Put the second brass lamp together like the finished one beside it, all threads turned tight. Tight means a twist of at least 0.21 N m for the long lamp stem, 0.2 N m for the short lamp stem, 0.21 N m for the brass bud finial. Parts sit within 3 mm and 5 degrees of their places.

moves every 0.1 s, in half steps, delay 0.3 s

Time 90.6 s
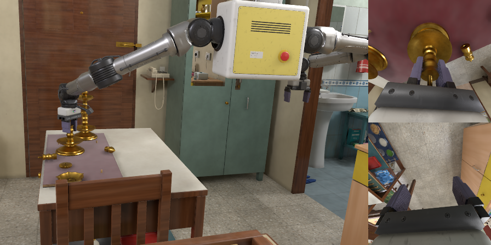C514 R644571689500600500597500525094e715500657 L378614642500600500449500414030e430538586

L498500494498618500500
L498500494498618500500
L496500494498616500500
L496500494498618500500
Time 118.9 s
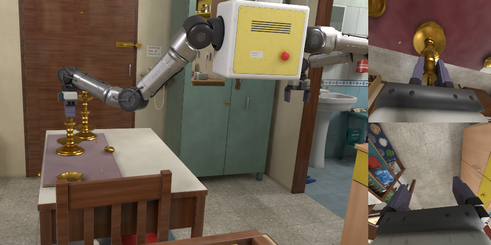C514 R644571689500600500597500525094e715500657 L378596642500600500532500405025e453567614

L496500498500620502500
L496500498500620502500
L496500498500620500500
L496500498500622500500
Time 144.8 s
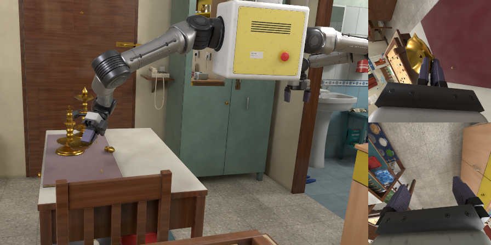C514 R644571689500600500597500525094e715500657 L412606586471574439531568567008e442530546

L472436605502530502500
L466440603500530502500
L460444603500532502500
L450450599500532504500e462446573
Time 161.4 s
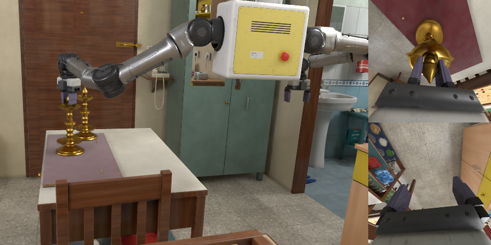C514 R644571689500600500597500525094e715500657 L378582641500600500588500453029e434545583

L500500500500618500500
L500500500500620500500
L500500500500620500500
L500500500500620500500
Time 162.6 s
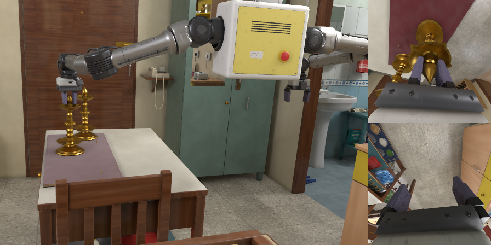C514 R644571689500600500597500525094e715500657 L378582642500600500410500456029e427529577

L498500496500620500500
L496500496498618502500
L496500496498618502500
L496500496500618502500
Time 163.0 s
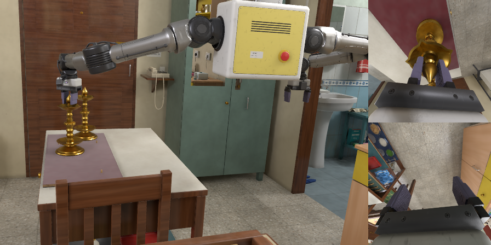C514 R644571689500600500597500525094e715500657 L378582642500600501407500537029e426524576

L496500496500620500500
L496500498500620500500
L496500498500614500500
L494500498500596502500
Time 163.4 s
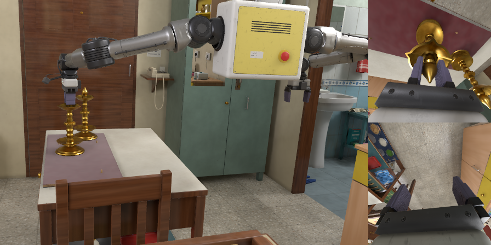C514 R644571689500600500597500525094e715500657 L378582642500600500465500594029e425521576

L496500498500572502513
L496500500500542502500
L496500500500518500500
hold
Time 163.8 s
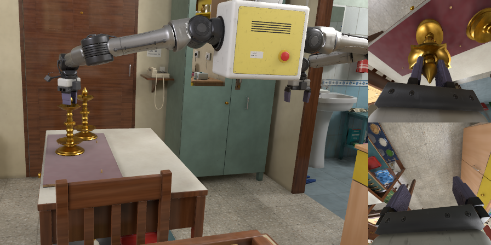C514 R644571689500600500597500525094e715500658 L378582642501600500541500591029e424518576

hold
hold
hold
hold
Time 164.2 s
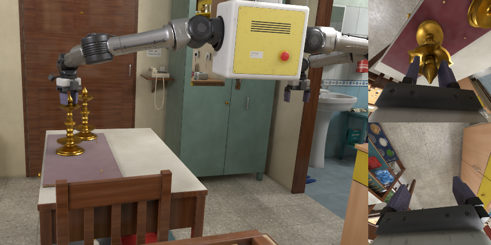C514 R644571689500600500597500525094e715500658 L378582642500600500558500582042e424517576

L500500500500454500500
L500500500500408500500e502504498
L500500500500382500500
L500500500500382500500
L500500500500382500500
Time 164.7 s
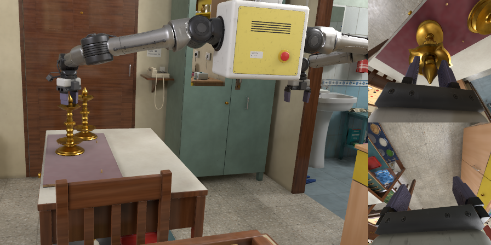C514 R644571689500600500597500525094e715500657 L378582642500600500540500592042e424518576

L500500500500382500500
L500500500500380500500
L500500500500380500500
L500500500500382500500
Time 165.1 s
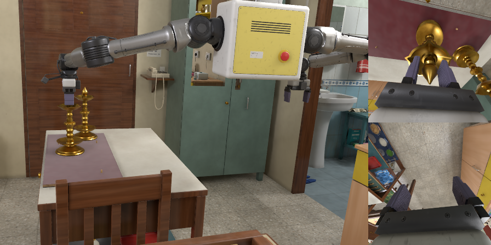C514 R644571689500600500597500525094e715500658 L378582642500600500460500591042e424520576

L500500500500382500500
L500500500500382500500
L500502500500382498500
L500500500500382500500
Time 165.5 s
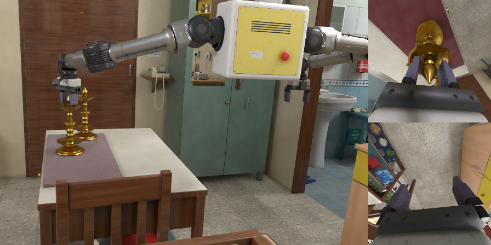C514 R644571689500600500597500525094e715500658 L378582642500600500405500531042e426524576

L500500500500380500500e506518502
L500500500500380500500
L500500500500382500500
L500500500500382500500
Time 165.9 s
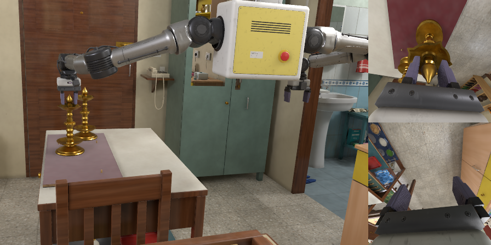C514 R644571689500600500597500525094e715500657 L378582642500600500413500450042e427529577

L500500500500382500500
L500500500500380500500
L500500500500382500500
L500500500500382500500
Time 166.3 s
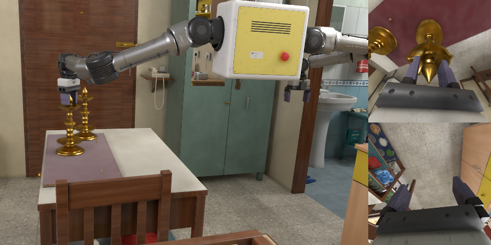C514 R644571689500600500597500525094e715500657 L378582642500600500479500402042e429533578

L500502500500386500500
L500502500500402500500
L500500500500426500482
L500500500500458500500
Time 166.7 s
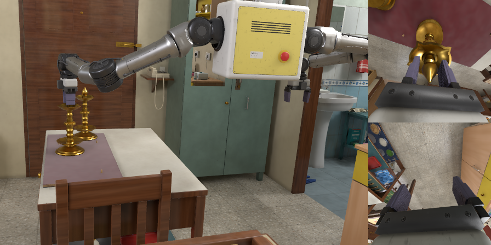C514 R644571689500600500597500525094e715500657 L378582642500600500558500419042e431540580

L500500500500484500500
L500500500500496500500
hold
hold
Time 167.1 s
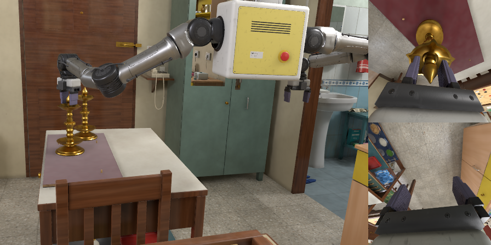C514 R644571689500600500597500525094e715500657 L378582642500600500588500452041e434545583

hold
hold
L498498500500548500490e492480488
L498500500500594500500
L498500500500616502500
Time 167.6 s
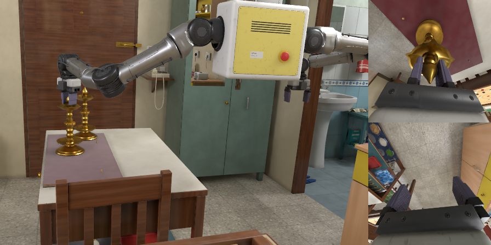C514 R644571689500600500597500525094e715500657 L378582641500600500588500453030e434545583

L500500500500618500500
L500500500500620500500
L500500500500620500500
L500500500500620500500
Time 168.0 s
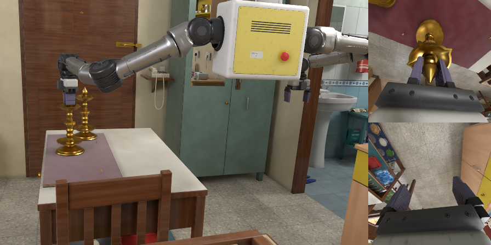C514 R644571689500600500597500525094e715500657 L378582642500600500544500410030e432540580

L500500498500618500500
L500500498500618500500
L500500498500618500500
L500500498500620500500
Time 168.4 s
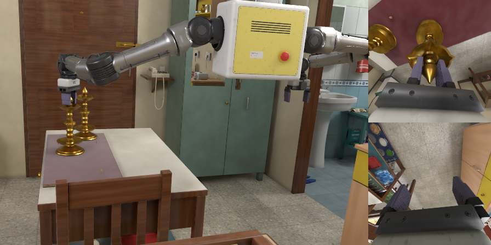C514 R644571689500600500597500525094e715500657 L378582642500600500463500407030e429534578

L500500498500620500500
L500500496500620500500
L498500496500618500500
L498500496500618500500
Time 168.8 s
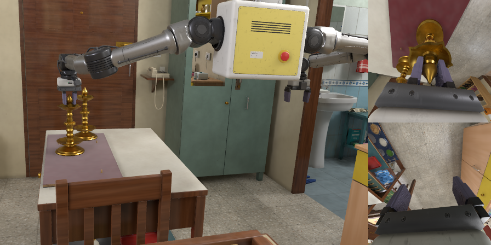C514 R644571689500600500597500525094e715500657 L378582642500600500406500466030e427529577

L498500496500618502500
L496500496500618502500
L496500496498618502500
L496500496500620502500
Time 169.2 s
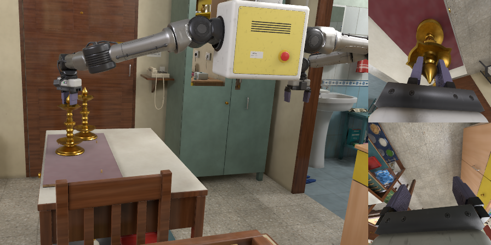C514 R644571689500600500597500525094e715500657 L378582642500600501411500546030e426524576

L496500498500620502500
L496500498500618502500
L496500498500614502500
L496500498500598500500
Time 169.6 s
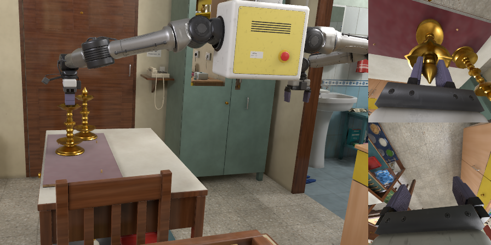C514 R644571689500600500597500525094e715500657 L378582642501600500475500597030e425521576

L496500498500574500513
L496500500500542500500
hold
hold
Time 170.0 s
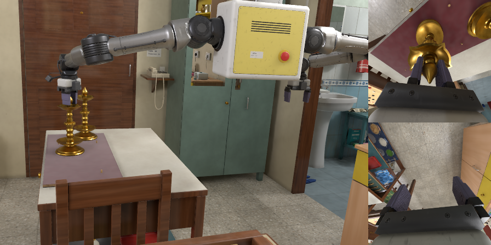C514 R644571689500600500597500525094e715500658 L378582642500600500547500588030e424518576

L496500500500500500500
hold
hold
hold
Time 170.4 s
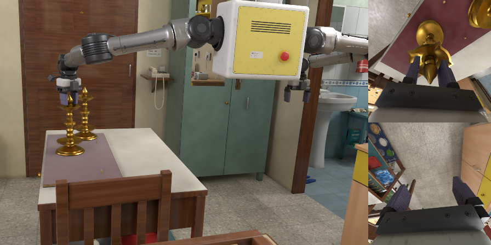C514 R644571689500600500597500525094e715500658 L378582642500600500558500582043e424517577

hold
L500500500500454500500e502496496
L500500500500408500500
L500498500500384500500
L500500500500380500500
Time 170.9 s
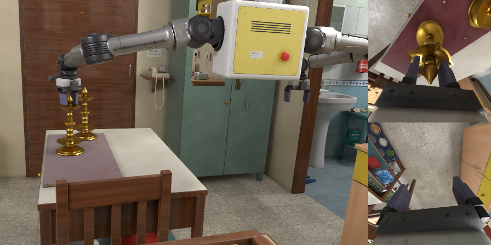C514 R644571689500600500597500525094e715500658 L378582642500600500556500583043e424517577

L500500500500380500500
L500500500500382500500
L500500500500382500500
L502500500500380500500
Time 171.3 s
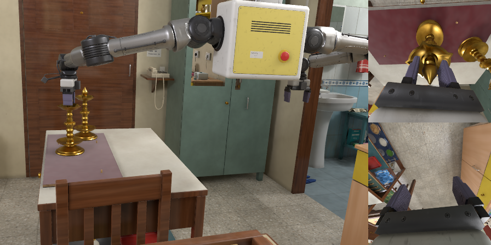C514 R644571689500600500597500525094e715500658 L378582641500600500479500598043e424519576

L500500500500380500500
L500500500500382500500
L500500500500382500500
L500500500500382500500
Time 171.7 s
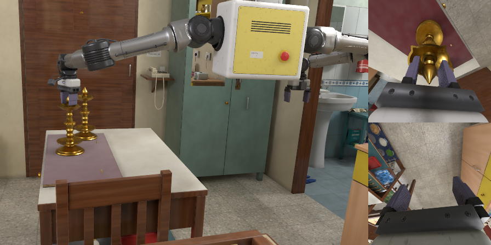C514 R644571689500600500597500525094e715500657 L378582642500600500413500550043e425522576

L500502500500382500500
L500500500500382500500
L500500500500380498500e506520506
L500500500500380498500
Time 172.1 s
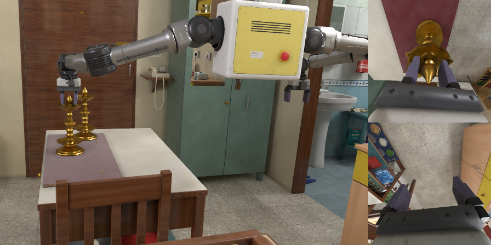C514 R644571689500600500597500525094e715500658 L378582641500600500405500469043e427527576

L500500500500382500500
L500500500500382500500
L500500500500382500500
L500500500500382500500
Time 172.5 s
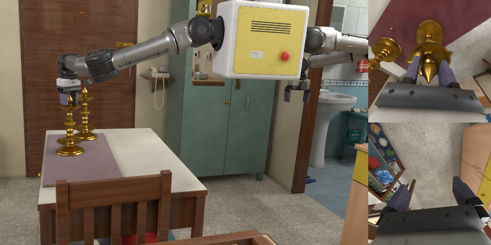C514 R644571689500600500597500525094e715500657 L378582641500600500459500409043e428531577

L500500500500382500500
L500502500500384500500
L500500500500402500500
L500500500500428500481e506516508
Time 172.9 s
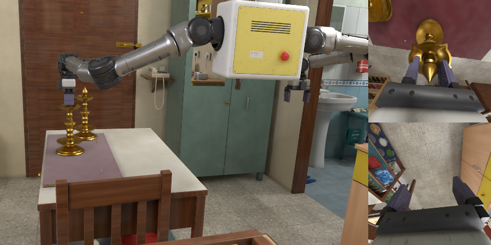C514 R644571689500600500597500525094e715500658 L378582642500600500540500408043e431538579

L500500500500460500500
L500500500500482500500
hold
hold
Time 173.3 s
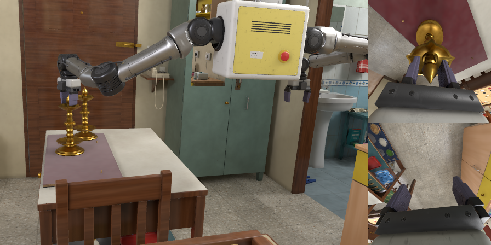C514 R644571689500600500597500525094e715500657 L378582642500600500586500449043e433543582

hold
hold
hold
L498500500500500500490
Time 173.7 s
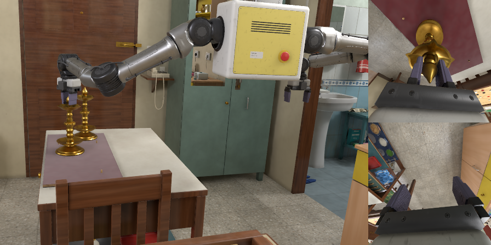C514 R644571689500600500597500525094e715500657 L378582641500600500588500453030e433544582

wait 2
L498500500500548500500
L500500500500594500500
L500500500500618502500
L500502500500618502500
L500502500500618500500
L500502500500618500500
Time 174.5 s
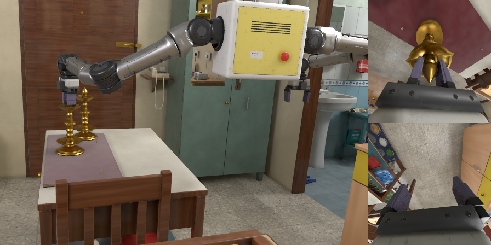C514 R644571689500600500597500525094e715500657 L378582642500600500562500421030e432541581

L500502500500620500500
L500502498500620500500
L500502498500618500500
L500502498500618502500
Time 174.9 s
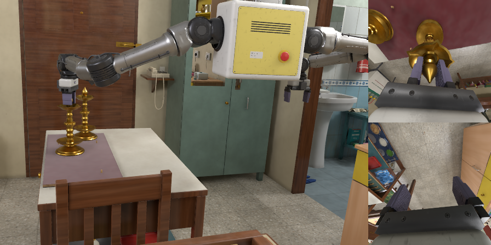C514 R644571689500600500597500525094e715500657 L378582642500600500483500401030e429535578

L500502498500618502500
L500502496498620500500
L500502496498618500500
L498502496498618502500e492470496
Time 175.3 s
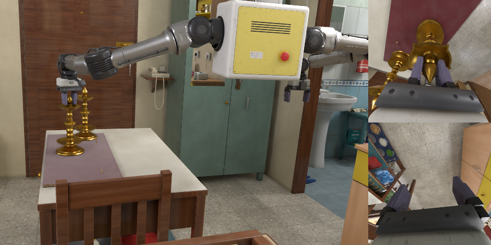C514 R644571689500600500597500525094e715500657 L378582642500600501416501447030e427530577

L498502496500620502500
L498502496500620502500
L496502496500618502500
L496502496500618502500
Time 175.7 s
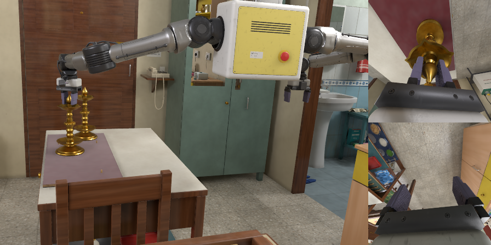C514 R644571689500600500597500525094e715500657 L378582642501600500404501527030e426525576

L496502496500618502500
L496502498500618502500
L496502498500620502500
L496502498500616502500
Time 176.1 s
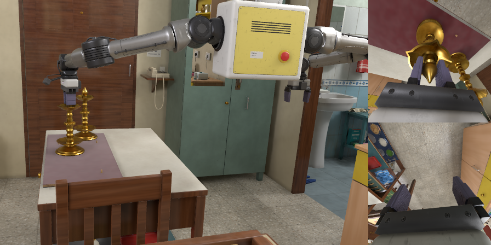C514 R644571689500600500597500525094e715500657 L378582642501600500455500589030e424520576

L496502498502598502500
L496502498502572500513
L496502500500542500500
L496500500500518500500
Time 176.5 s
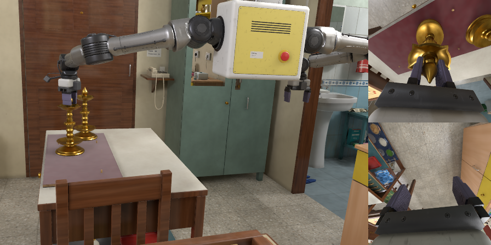C514 R644571689500600500597500525094e715500658 L378582642500600500535500594030e424517577

hold
hold
hold
hold
